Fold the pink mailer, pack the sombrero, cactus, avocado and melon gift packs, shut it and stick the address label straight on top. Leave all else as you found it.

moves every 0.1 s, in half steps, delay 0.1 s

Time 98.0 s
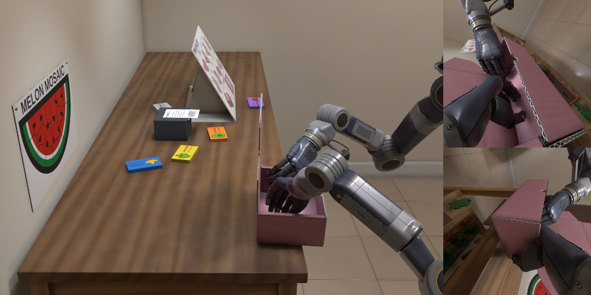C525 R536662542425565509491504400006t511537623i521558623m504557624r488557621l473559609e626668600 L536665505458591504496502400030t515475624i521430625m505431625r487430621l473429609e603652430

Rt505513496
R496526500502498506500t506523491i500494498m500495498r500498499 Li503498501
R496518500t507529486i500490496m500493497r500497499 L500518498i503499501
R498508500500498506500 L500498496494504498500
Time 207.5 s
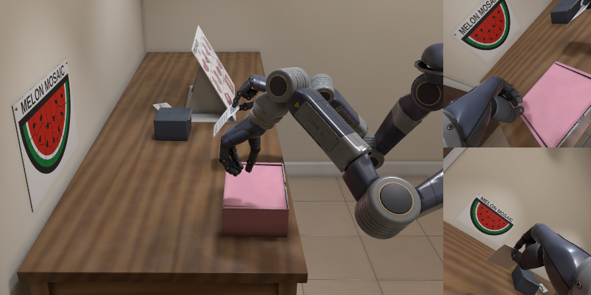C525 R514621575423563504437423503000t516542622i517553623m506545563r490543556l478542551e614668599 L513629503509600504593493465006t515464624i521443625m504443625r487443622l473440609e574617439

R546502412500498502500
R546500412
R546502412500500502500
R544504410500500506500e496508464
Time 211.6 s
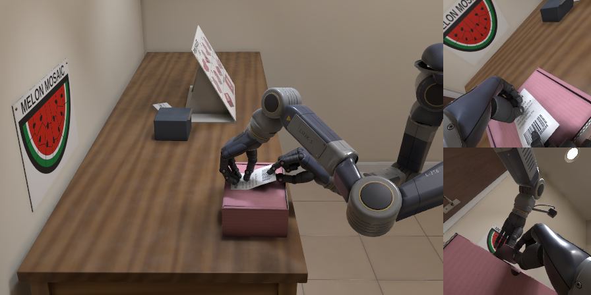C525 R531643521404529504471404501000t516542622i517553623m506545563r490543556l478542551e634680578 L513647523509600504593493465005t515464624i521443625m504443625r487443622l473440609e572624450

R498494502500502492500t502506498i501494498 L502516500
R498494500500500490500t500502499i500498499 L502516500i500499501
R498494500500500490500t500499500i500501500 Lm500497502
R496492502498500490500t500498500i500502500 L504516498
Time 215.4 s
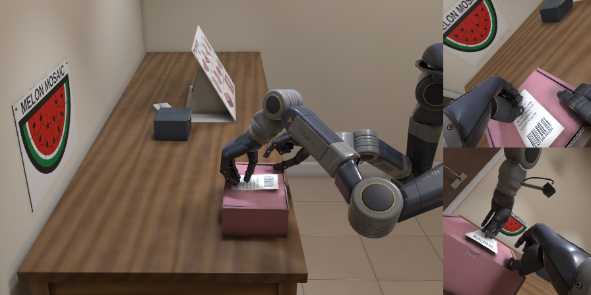C525 R533644541421561503439421503014t515527624i515567625m507544573r490540566l479539559e641681575 L513646523508600504593494465008t515464624i521439626m504443626r487443622l473440609e572624450

L538508494i500504499
L554510494
Rt500496501 L562512496m500499501
L564512496m501502501
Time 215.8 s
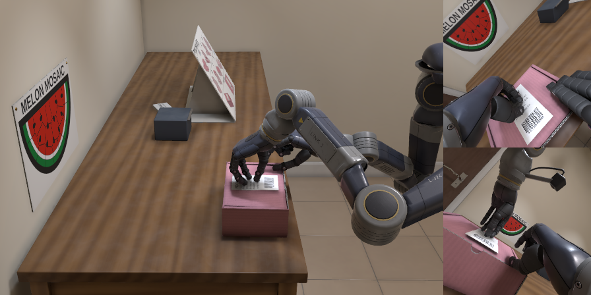C525 R533645541421561503439421503011t515529624i515567625m507544573r490540566l479539559e642681575 L522646522507600504594495465011t515464624i521443625m503433628r487443622l473440609e574627447

Rt500495501 L564512496m501504500e510514480
L560512492m501506500
Rt500494501 L552512484m501506499
L526508478m500505499
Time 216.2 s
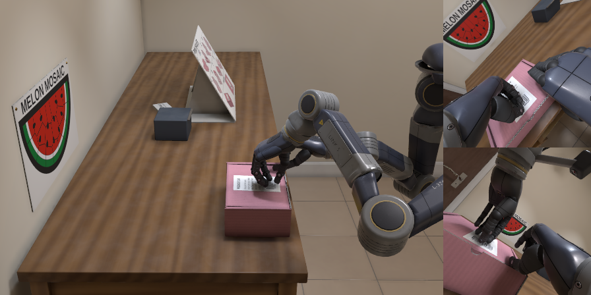C525 R533645541421561503439421503011t515529624i515567625m507544573r490540566l479539559e642681575 L534647520508600504593494465007t515464624i521443625m504441626r487443622l473440609e576630442

Rt500493501 L488504478m500503500
L460504484
Rt500492501 L448502494
L444502500
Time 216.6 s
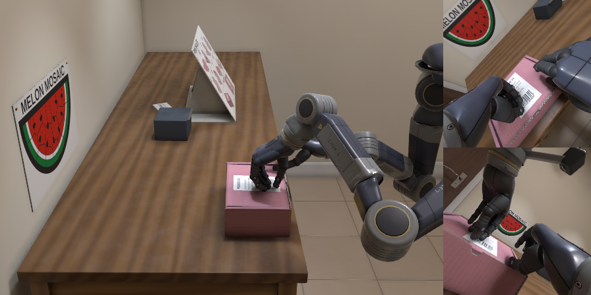C525 R533645541421561503439421503012t515529624i515567625m507544573r490540566l479539559e642681575 L528647517509600504593493465003t515464624i521444625m504448624r487443622l473440609e576630442

Rt501491502 L442502502m499495502
L442502502m499494502e488482518
L442502502i500498501m499493502e488478518
Rt500490501 L452504512i500497501m500492503
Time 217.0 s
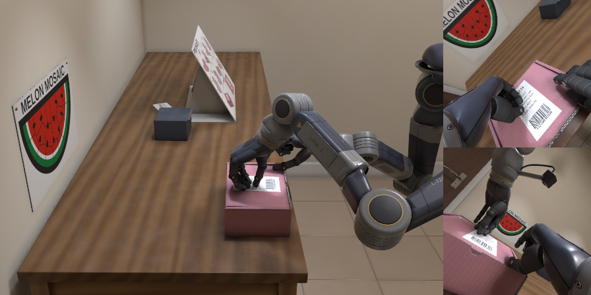C525 R533645541421561503439421503012t515528624i515567625m507544573r490540566l479539559e642681575 L515647518509600504593493465003t515464624i521445625m504446624r487443622l473440609e574626446

L472504532
L494504542i500496502m500492503
L518506540i500496501m500492503
Rt500490501 L538506528i500496501m500493503
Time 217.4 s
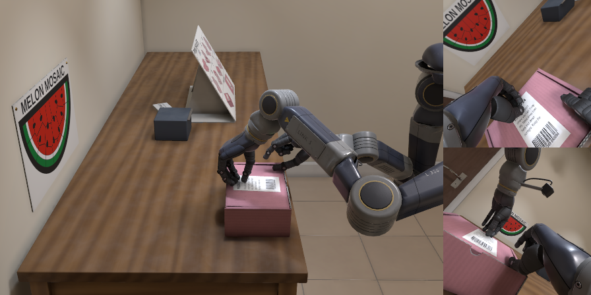C525 R533645541421561503439421503013t515528624i515567625m507544573r490540566l479539559e642681575 L512647525508600504594493465006t515464624i521443626m504443625r487443622l473440609e572624452

Rt500489501 L552508512
L560508500i500501500
Rt500489502 L562508496e510518478
L562508496m500499502e508512480
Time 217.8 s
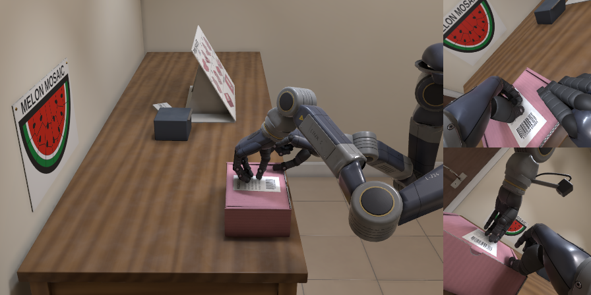C525 R533645541421561503439421503013t515527624i515567625m507544573r490540566l479539559e642681575 L524647527507600504594494465008t515464624i521442626m504439626r487443622l473440609e573627449

Rt500488502 L562508496m500500502
L556498496i500501500m500501501
L542482496m500501501
R502506498 L524476496m500502500
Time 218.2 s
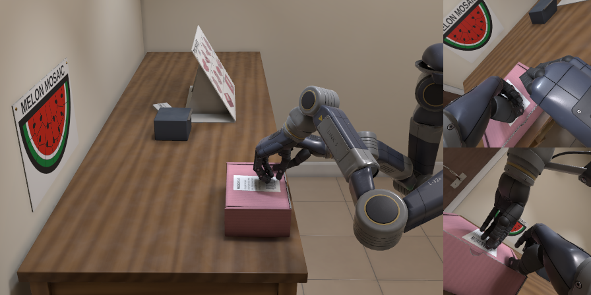C525 R533645541421561503439421503013t515527624i515567625m507544573r490540566l479539559e642681575 L535645526508600504593494465007t515464624i521443626m504440627r487443622l473440609e574628447

L510484498m500503498
Rt500487501
hold
L502500500
R510486506t500477501i500508500 L506480490t500508500i500492500m500492500r500492500l500492500
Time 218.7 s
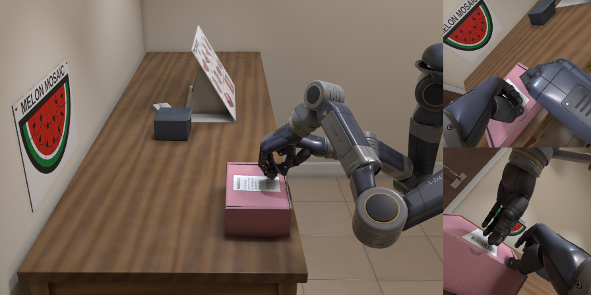C525 R533645541421561503439421503013t515527624i515567625m507544573r490540566l479539559e642681575 L536643526509600504593493465006t515464624i521443626m504443625r487443622l473440609e574627447

R524452520t500466499i500517500 L510444472t500516500i500483500m500485500r500483500l500485500
R534434542t500459495i500524500 L518430452t500523500i500476500m500481500r500478500l499482501e500468470
R540438564t500474496i500526500 L530442434t500526500i500477500m500479500r500476500l498476499e508474456
R540450578t500490498i501522498 L538454424t500526500i500474499m500477501r500474500l499476496e518488442
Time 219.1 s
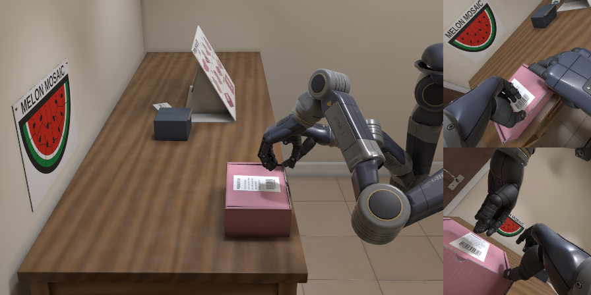C525 R538635548421561503439421503061t516490623i515588626m507544574r490540566l479539559e640681576 L539633518509600504593493465042t515482625i521423626m504426625r487424622l472423610e574622441

R538458582t500501501 L540460420t500525498i500474498m500473500r500475500l500480494e526472426
R528470564t499504501 L540464420t500518498i500482498m500478499r500483500l501486494e536450410
R514488530i500503499 L542466418m500487499r500491499l501492496e548442406
L532472438e540460434
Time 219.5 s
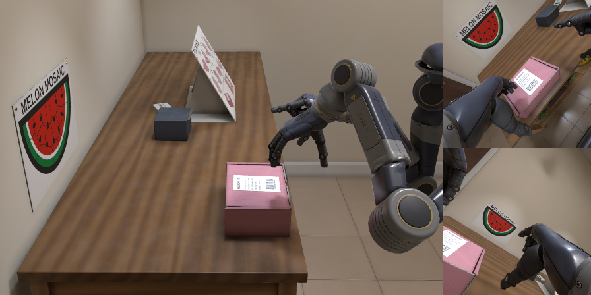C525 R545627563421561503439421503072t515487623i516604624m507544574r490540566l479539559e643681575 L547624500508600504593494465096t515511623i521395624m504396626r487395622l471398604e582613422

L516486472
R502500500
hold
hold
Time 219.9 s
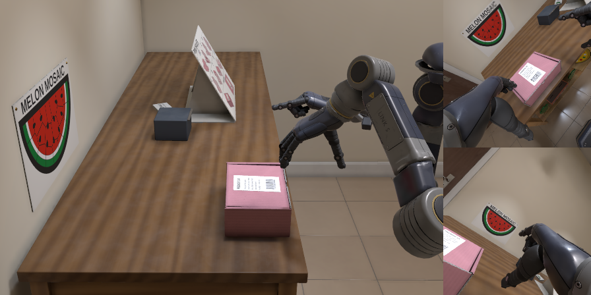C525 R545627563421561503439421503072t515488623i515606624m507544574r490540566l479539559e643680575 L550621494509600504593493465096t515512623i521394624m504394625r487394621l472396602e585611419

hold
hold
L502500500
R502498502
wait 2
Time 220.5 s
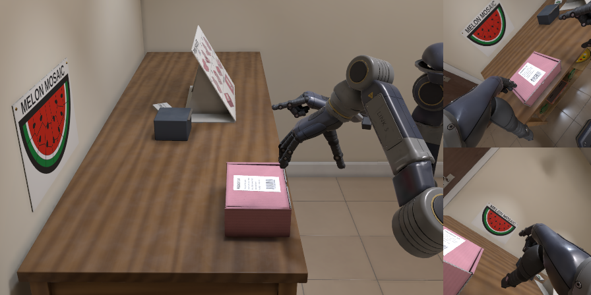C525 R545627563421561503439421503072t515488622i515606624m507544574r490540566l479539559e643680575 L550622494509600504593493465096t515512623i521394624m504394625r487394621l472396602e585611419

L502498500
hold
hold
hold
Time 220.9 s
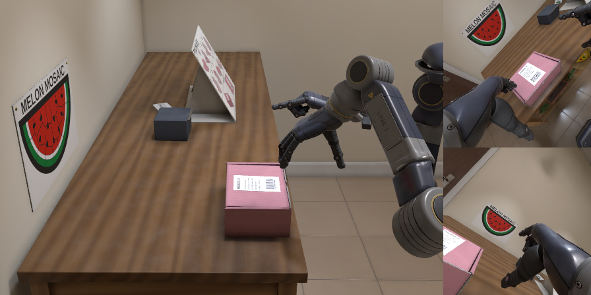C525 R545627563421561503439421503072t515488622i515606624m507544574r490540566l479539559e643680575 L550621494509600504593493465096t515512623i521394624m504394625r487394621l472396602e585611419

hold
hold
hold
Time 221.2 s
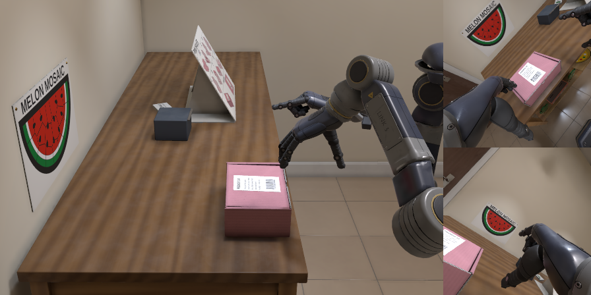C525 R545627563421561503439421503072t515488622i515606624m507544574r490540566l479539559e643680575 L550621494509600504593493465096t515512623i521394624m504394625r487394621l472396602e585611419

hold
hold
hold
hold
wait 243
done
